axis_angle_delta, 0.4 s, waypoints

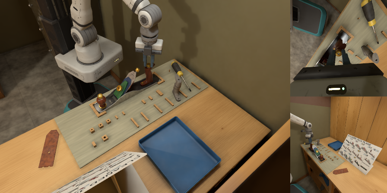R 510 -18 949, 0 0 -100, 91 43 0, 20. Camera 894 -594 1510, -38 54 -75, 81 58 1

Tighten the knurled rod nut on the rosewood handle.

position: 0.0 -0.1 0.0; rotation: 0.00 0.01 -1.00 29.9; gripper: 1.3
